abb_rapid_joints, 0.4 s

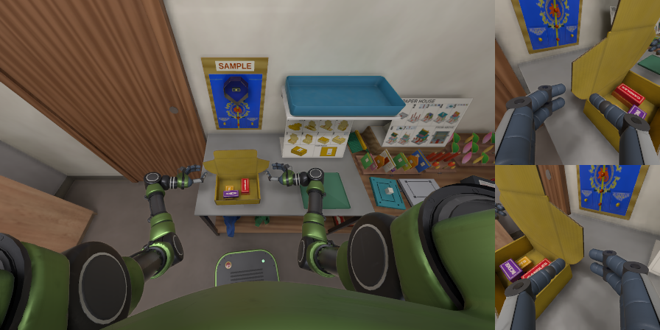R joints 22 1 85 71 -100 8, 554 -184 945, 73 55 -41, 60 -80 0, 35, tips 0 -27 145, 12 25 146, -12 26 146. L joints 23 10 73 69 -107 3, 581 198 946, 64 -65 -41, -71 -71 0, 35, tips 0 27 145, 12 -26 146, -12 -26 147. Torso joints 733. Base. Head -6 57. Camera 101 -7 1725, 54 -5 -84, -10 -99 0
T_ROB_R: MoveAbsJ [22.0,0.8,84.9,70.7,-99.8,8.4], vmax, fine, tool0;
T_ROB_R: g_MoveTo 35.3;
T_ROB_R: Set_thumb [0.0,-26.8,145.2];
T_ROB_R: Set_index [11.5,25.3,146.3];
T_ROB_R: Set_middle [-11.5,26.0,146.5];
T_ROB_L: MoveAbsJ [22.9,10.4,73.3,68.7,-107.3,3.2], vmax, fine, tool0;
T_ROB_L: g_MoveTo 35.4;
T_ROB_L: Set_thumb [0.0,26.6,145.4];
T_ROB_L: Set_index [11.5,-25.8,146.4];
T_ROB_L: Set_middle [-11.5,-25.9,146.7];
Set_torso [732.9];
Set_base [0.0,0.0,0.0];
Set_head [-5.8,57.3];

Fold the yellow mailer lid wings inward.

T_ROB_R: MoveAbsJ [18.3,6.2,77.3,72.0,-99.8,4.5], vmax, fine, tool0;
T_ROB_R: g_MoveTo 21.7;
T_ROB_R: Set_thumb [0.0,-16.5,143.1];
T_ROB_R: Set_index [11.5,17.9,145.2];
T_ROB_R: Set_middle [-11.5,17.3,145.4];
T_ROB_L: MoveAbsJ [19.1,15.1,65.8,69.4,-106.9,-0.9], vmax, fine, tool0;
T_ROB_L: g_MoveTo 22.1;
T_ROB_L: Set_thumb [0.0,16.4,142.9];
T_ROB_L: Set_index [11.5,-19.1,144.9];
T_ROB_L: Set_middle [-11.5,-17.8,145.2];
Set_base [0.0,0.1,0.0];
Set_head [-5.6,57.3];
